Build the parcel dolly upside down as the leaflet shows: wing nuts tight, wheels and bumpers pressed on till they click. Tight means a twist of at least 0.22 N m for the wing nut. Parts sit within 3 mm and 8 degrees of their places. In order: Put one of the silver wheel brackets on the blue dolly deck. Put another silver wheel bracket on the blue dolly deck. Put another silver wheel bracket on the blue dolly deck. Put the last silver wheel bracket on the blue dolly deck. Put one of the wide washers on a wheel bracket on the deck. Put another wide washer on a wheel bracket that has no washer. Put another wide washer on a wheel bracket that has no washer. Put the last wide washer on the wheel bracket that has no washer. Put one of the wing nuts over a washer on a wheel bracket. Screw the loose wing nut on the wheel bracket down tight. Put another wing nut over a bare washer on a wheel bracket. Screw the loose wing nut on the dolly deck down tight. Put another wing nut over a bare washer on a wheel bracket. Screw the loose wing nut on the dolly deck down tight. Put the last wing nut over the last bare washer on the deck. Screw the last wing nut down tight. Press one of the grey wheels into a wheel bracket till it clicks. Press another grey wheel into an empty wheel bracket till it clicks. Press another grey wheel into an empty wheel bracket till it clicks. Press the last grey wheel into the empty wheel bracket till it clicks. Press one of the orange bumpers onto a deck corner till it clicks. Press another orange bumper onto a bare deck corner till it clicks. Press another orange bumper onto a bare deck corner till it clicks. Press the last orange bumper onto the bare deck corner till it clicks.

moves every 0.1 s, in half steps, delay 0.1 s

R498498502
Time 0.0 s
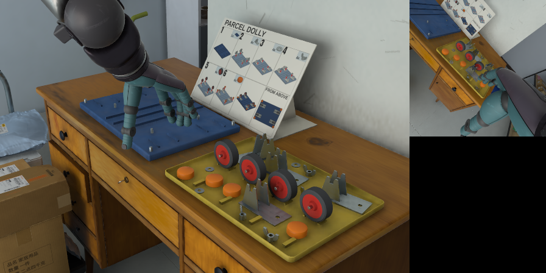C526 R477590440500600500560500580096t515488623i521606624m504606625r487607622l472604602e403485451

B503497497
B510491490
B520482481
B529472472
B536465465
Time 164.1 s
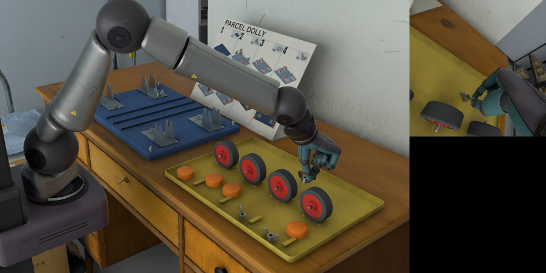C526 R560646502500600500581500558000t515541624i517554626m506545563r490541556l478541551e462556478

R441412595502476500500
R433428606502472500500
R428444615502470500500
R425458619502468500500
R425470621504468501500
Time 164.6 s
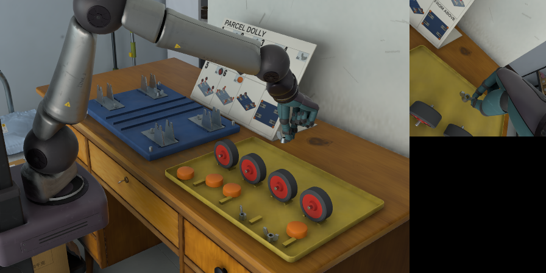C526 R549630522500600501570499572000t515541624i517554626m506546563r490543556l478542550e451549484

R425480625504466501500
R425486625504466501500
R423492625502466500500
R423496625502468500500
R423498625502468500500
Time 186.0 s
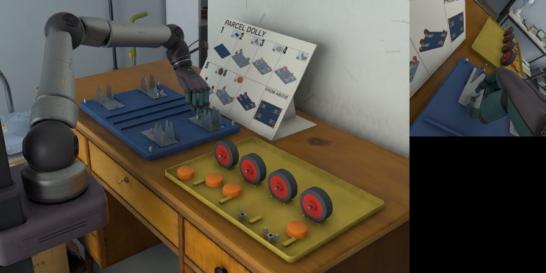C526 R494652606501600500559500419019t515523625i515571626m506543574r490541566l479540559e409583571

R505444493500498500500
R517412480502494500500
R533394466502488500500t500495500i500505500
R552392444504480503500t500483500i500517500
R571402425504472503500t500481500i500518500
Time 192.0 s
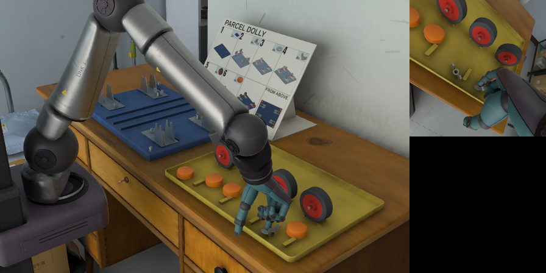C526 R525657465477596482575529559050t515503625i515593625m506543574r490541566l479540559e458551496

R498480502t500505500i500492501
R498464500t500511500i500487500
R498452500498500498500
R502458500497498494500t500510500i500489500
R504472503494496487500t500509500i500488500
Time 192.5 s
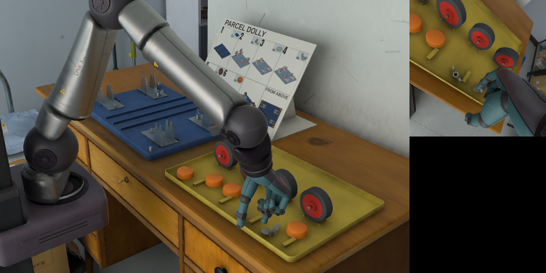C526 R525652465477596482575529559035t515512625i515580625m506543574r490541566l479540559e455549497

R509488507491492477500t500509500i500488500
R513496510488490468500t500509500
R516498512487488462500t500510500i500495500
R518498513485488460500t500503499i500495499
R518500513486488458500t501514496i502483495m500500498r500500498l500500499
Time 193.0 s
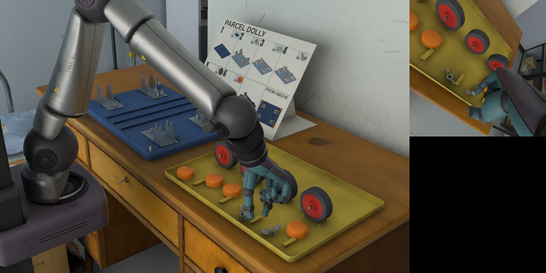C526 R528649467493597475576521561014t515526625i515566625m506543574r490541566l479540559e448546497

R518502513486488458500t500506499i500495499m499500500r499500500l500499500
R517506510486488458500t501516495i502488496m500500498r500500498l500500498
R515510510485488460500t500499500i500503501m500500501r500500501l500500501
R511516508488490466500t499493502i498509503
R508520503489494474500t499491503m500500502
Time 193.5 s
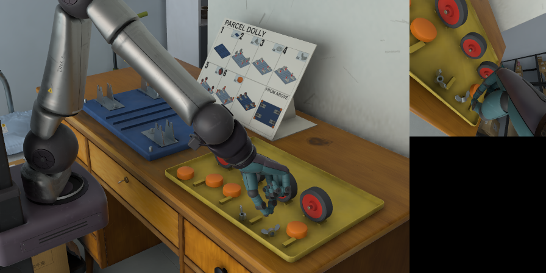C526 R533650469523592467575505566000t516539621i517553622m506543573r490540565l478539558e441544494

R504516501
R502510500i500502500
R500502500499498496500
hold
hold
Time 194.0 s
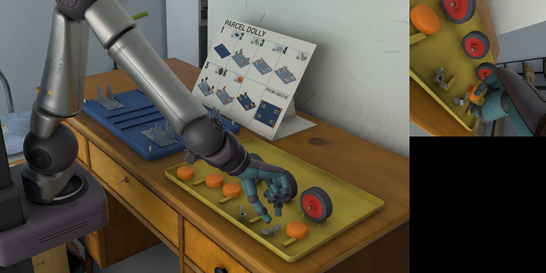C526 R535652469534587464573500568008t515530624i515563625m506543575r490540566l478539560e441544491

hold
hold
R496482497501502504500
R492464497505502511500
R485460492507506521500
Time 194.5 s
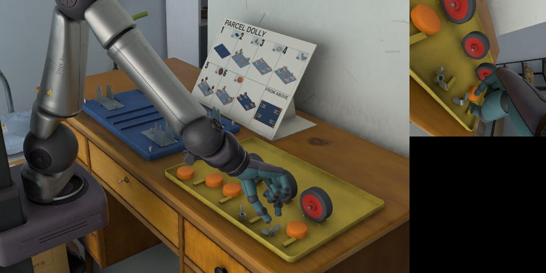C526 R534652469534587464573500569008t515530624i515563625m506543575r490540566l478539560e441544491

R478468487510510532500t500494500i499506500
R474482484513520538500t500482500i499518500
R474490482513528540500t500474500i499526500
R476496485513536536500t500480500i500520500
R478498485514542532500
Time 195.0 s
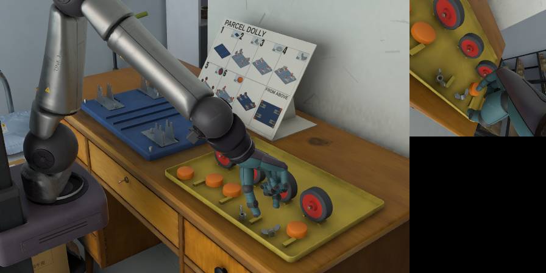C526 R530646467514594468577510563033t515514625i514581626m506543575r490540566l478539560e439543495

R482498487513546526500
R484498488513548522500
R485498490512548518500
R487498490512548516500
R487500490512550516500
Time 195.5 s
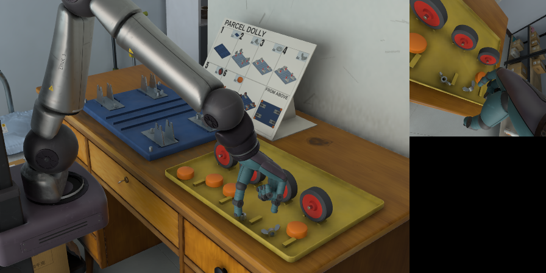C526 R525646465488597477590520539049t515503624i515590626m506543575r490540566l478539560e442544499

R487502490514550514500
R487504490515548512500
R487508490513546512500
R489514492511540510500
R491518493509532507500
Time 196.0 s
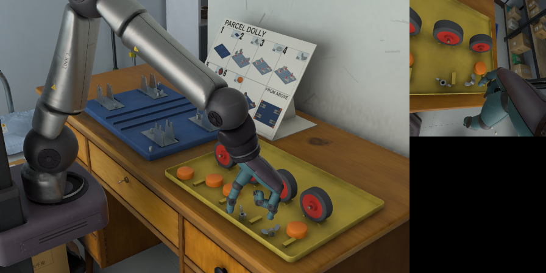C526 R523647464474596493596527510049t515503624i515590626m506543575r490540566l478539560e445545501

hold
R496508497
hold
hold
hold
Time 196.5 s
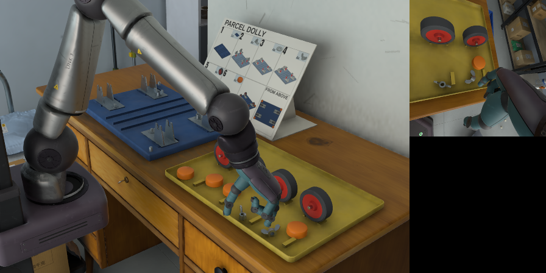C526 R522649463470595501595530497049t515503624i515590626m506543575r490540566l478539560e447546502

R496510499e507504505
R496520499
R496532499
R498538500
R498538500
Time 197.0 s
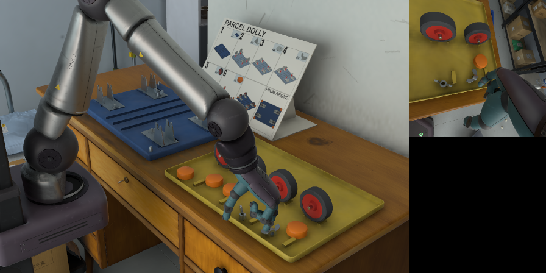C526 R521653463470595501595530497049t515503624i515590626m506543575r490540566l478539560e449547502

R500534502
R505522509
R512510518
R519504527
R522502531
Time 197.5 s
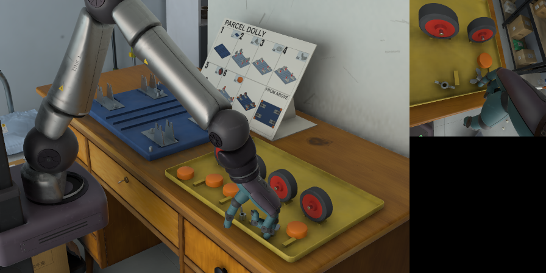C526 R522658465470595501595530497049t515503624i515590626m506543575r490540566l478539560e452548502

R522502531
R522502531502500500500i501502500
R515502524
R508498513i501503500
R503482506
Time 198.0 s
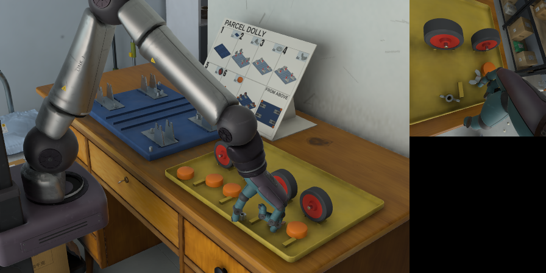C526 R527658470471596501596529497048t515503624i515589626m506543575r490540566l478539560e454549505

R500462502500500500500i501503499
R500446500
R498442500i500499500
R498456498
hold
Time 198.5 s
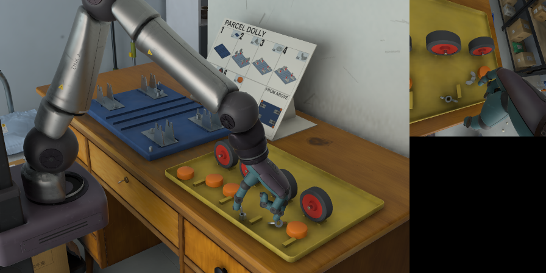C526 R527650471471596501596529497049t515503624i516591625m506543575r490540566l478539560e450548505

hold
hold
hold
hold
R502500512
R504502529
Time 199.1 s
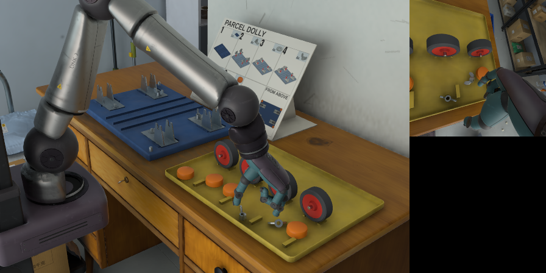C526 R527648471471596501596529497049t515503624i515590625m506543575r490540566l478539560e449547505

R508506543
R507512551
R507526541
R502540527
R500548512
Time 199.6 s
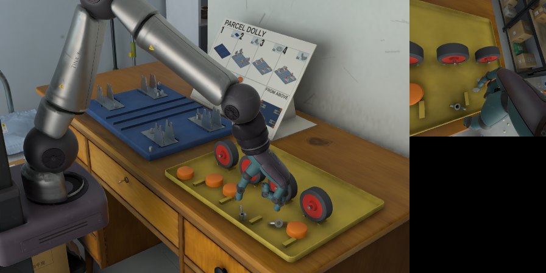C526 R528651479471596501596529497049t515503624i515590625m506543575r490540566l478539560e449547508

R499544506
R496530497
R491516495
R487506492500500500500
R487500490
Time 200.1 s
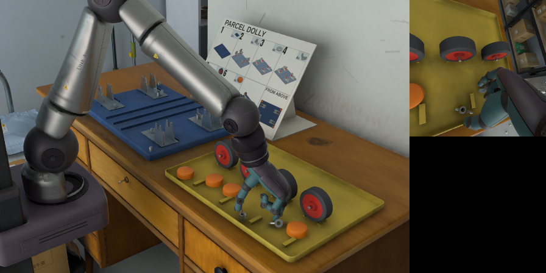C526 R528658480471596501596529497049t515503624i515590625m506543575r490540566l478539560e452549508

R487500490
R489500490i499500500e497500504
R489500490
R491500493
R493500495
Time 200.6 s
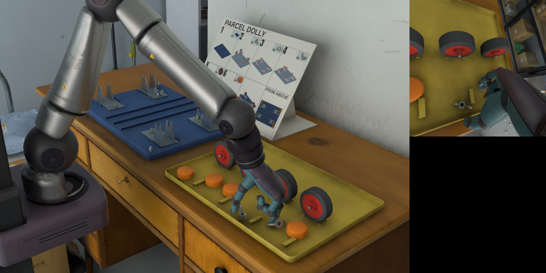C526 R526658478471596501596529497049t515503624i515590625m506543575r490540566l478539560e451549508

hold
R498496500
R500490502
R499474504
R500458502
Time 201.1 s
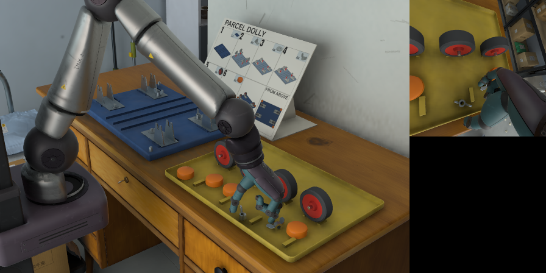C526 R526657478470596501595530497049t515503624i515590625m506543575r490540566l478539560e451549508

R498448502
R498448500
R498460500
hold
hold
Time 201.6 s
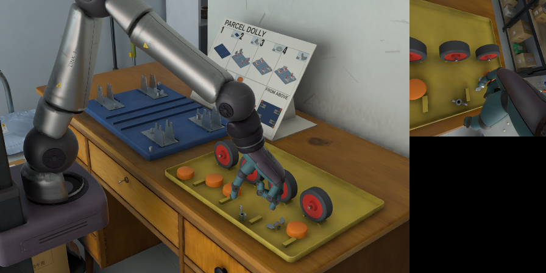C526 R526648478471596501596529497049t515503624i515590625m506543575r490540566l478539560e446546508

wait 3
Ri500501500
Rt500496500i500505500
Rt500491500i500510500
Rt501487499i501512499
Rt500489498i501509498
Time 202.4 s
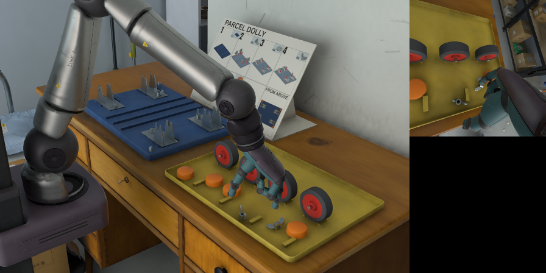C526 R526648478470595501595530497060t515496625i514599625m506543575r490540566l478539560e445546508

Rt500494499
hold
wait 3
R504496499501496496500t500515501i500488501
R510492497499490490500t500516500
R521492495500482484500t500513497i500488498
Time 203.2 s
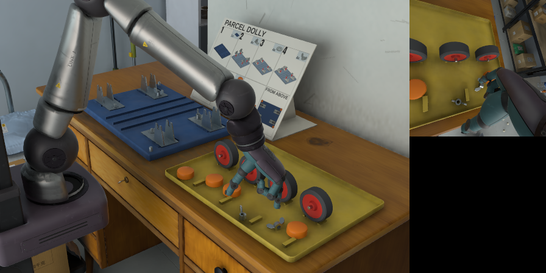C526 R526648478471596501596529498058t515497624i515596626m506543575r490540566l478539560e445546508

R529494494501474476500t500509492i500489488
R535498493504468472500t501512485i501487483
R538504491504466470500t501511486i501490486
R538520489504466468500t501511491i501491494
R536540491506468471500t501509497i501490499
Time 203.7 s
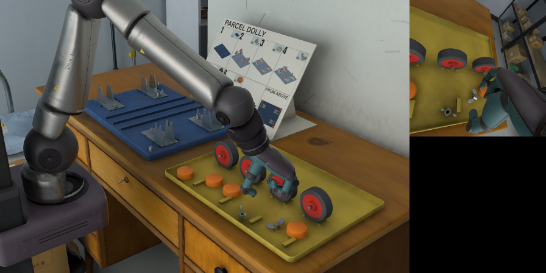C526 R533647477487599498598513517029t516516608i516576608m506543575r490540566l478539560e446546502

R525554491505478476500t500505499i500495500
R517556492504486484500i500495500
R507542495
hold
Rt501503500
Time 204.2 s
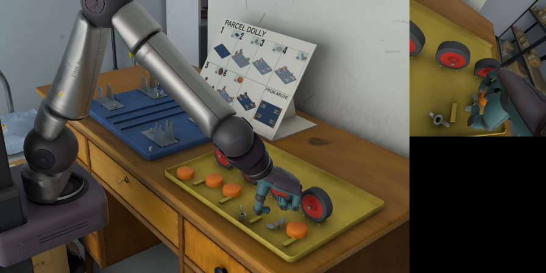C526 R538657476500600500596500530017t516523607i517567608m506543574r490540566l478539560e452548494

R498502502t501504500
Rt500501500
Rt500501499i501497498m500500499r500500499l501500499
R498502500t500501500i500500499m500501500r500499500l501500500
R498514500498498500500i500501500m500501500
R498526502m500500501r500500501
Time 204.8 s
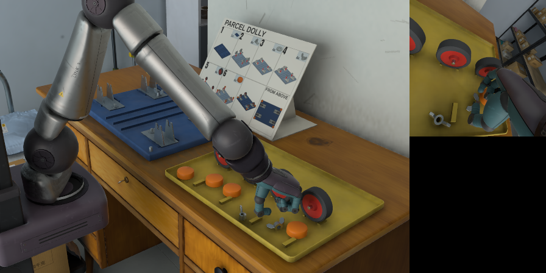C526 R538658476500600500595500530013t517526606i518565607m506544574r490540566l479539559e453549494

R498528502
R500522500
R500516500
R498514500
R498512500
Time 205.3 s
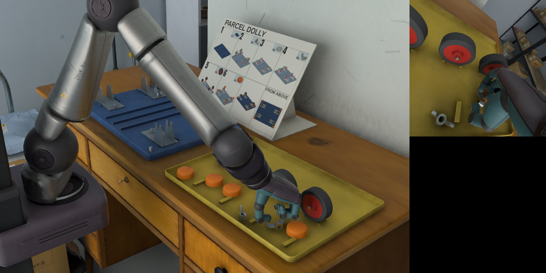C526 R538662476500600499595500531013t517527607i517567608m506544575r490540566l479539560e456550492

R498510500
hold
R498504498
R498496498
R498488498t499494500i499506500
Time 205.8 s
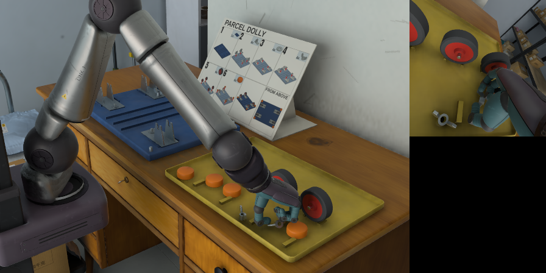C526 R538664476500600499595500531013t517527606i518567607m506544575r490540566l479539560e457550492

R498470498t498487501i498514500
R498456500t498490501i499511500
R498462500t499495500i499505500
Rt500499500
R498490500i500499500
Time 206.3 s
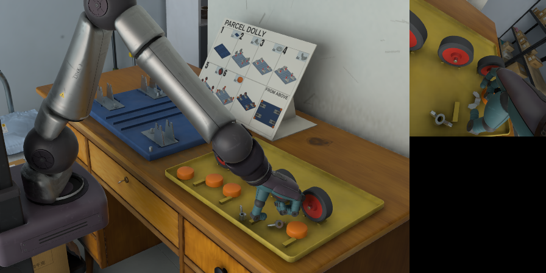C526 R538659476500600499595500531031t515516607i516579608m506544575r490540566l479539560e454549493

hold
hold
hold
R500480500496498497500
R500464500490498497500
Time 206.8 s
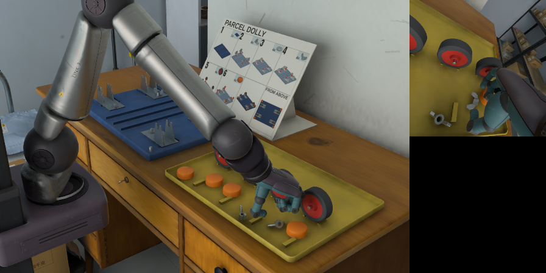C526 R538658476500600499595500531030t516516607i516578608m506544575r490540566l479539560e453549494

R500458502479496493500
R497464504469496490500m500500499
R497476504461494487500t500504500i500496499r500500499l500500499
R498484502455494486500t500501500i500499500l500499500
R498492502454494484500t501505499i501495499m500500499r500500499l500500499
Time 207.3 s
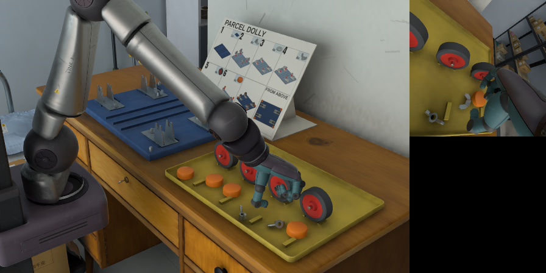C526 R538651476506598482594500533028t516517607i516576607m506544574r490540566l479539559e447546497

R497498504454494484500t501500499i500501500m500500501r500500501l500500501
R497502504454494484500m500500501r500500501
R495508503454494484500t500498500
R496514501456494484500e503500490
R498520502458494484500
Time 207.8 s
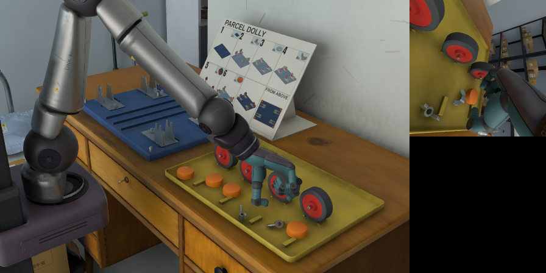C526 R539651475518587453593501537028t516518606i516576607m506544575r490540566l479539560e442544501

R498530500466496485500l500500499
R498536502473496488500
R498530502
hold
hold
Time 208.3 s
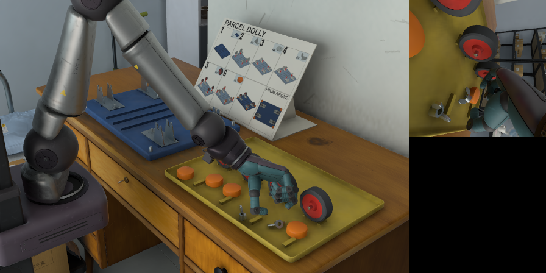C526 R539656475525574438592501539028t516517607i516577607m506544575r490540566l479539559e447546498

hold
R498500498
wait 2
R500508498
R500518498498502500500
R500528498
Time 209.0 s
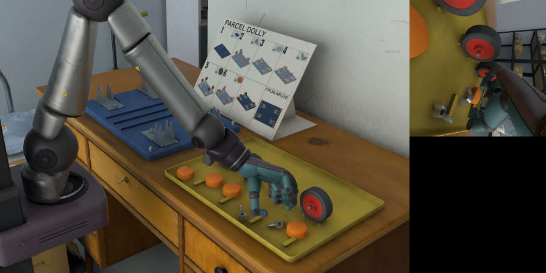C526 R539657475526574437592501539028t516517607i516577607m506544575r490540566l479539559e448546497

R500534500
R498532498500502500500
R498528500
R498518498
R498510500
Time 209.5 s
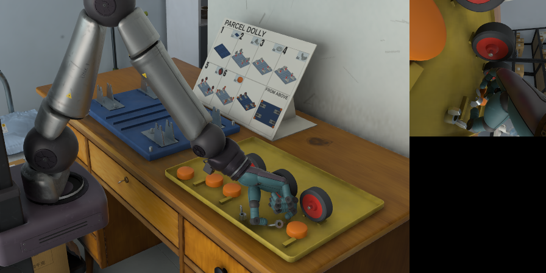C526 R539663474525573436592502538028t516517607i516577607m506544575r490540566l479539559e454549497

hold
hold
Ri500500501
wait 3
Rt501512500i501488500
Rt500502500i500498500m500500499r500500499
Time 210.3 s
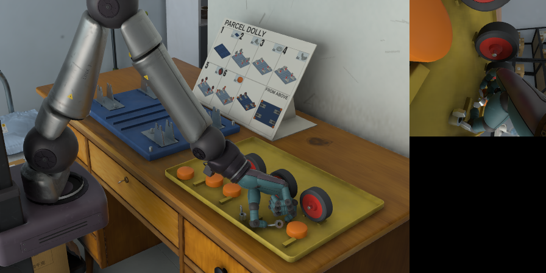C526 R539664474525573437593501538027t516518607i516576608m506544575r490540566l479539559e455549497

Rt500503499i500497499m500500497r500500497l500500498
Rl501500497
Rt500503499i500497499m500500497r500500497
Rt501504499i501496499m500500497r500500497l501501498
Rm500500497l500501498
Ri501495499m500500497r500501498
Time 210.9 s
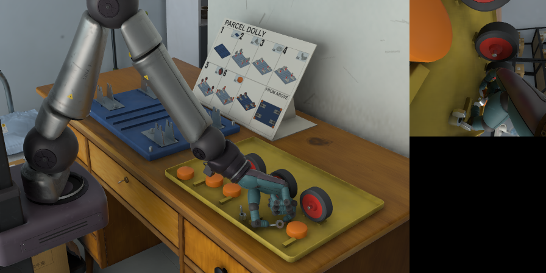C526 R539664474525573437593501538023t516521606i517573607m506544570r490540562l479539556e455549497

Rt501505499m500500497r500501498l500500498
Ri501494499m500500497r500500497l500501498
hold
R498486500m500500497r499501498l500501498
R498466500
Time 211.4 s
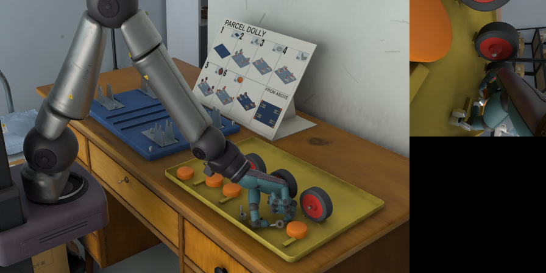C526 R539664474525573436593502538022t517521606i517573608m506544565r490540558l479541553e455549497

R499434506506496501500t500505499i501495499m500501498r500501498l500501498
R500404516513492506500t499503499i500497499m500501500r500501499l500500499
R502394529523486509500i500498499m500500502r500501501l500499501
R504402543533480512500t500502499m500500503r500500502l501499502
R507418551538476515500r500500502l501499502
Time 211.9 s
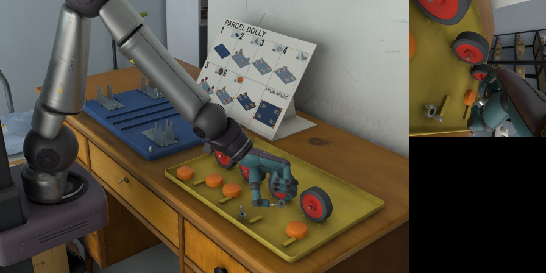C526 R539650477525578443591502542023t516521606i517573608m506544565r490542558l478541552e443544500

R507436553540476518500m500500502
R505452551540476520500r500500501l500500501e490498515
R505464551539476521500t500502500e507502507
R505472551539474523500t500503500i501497499
R505478551537474523500i501496499m500500499
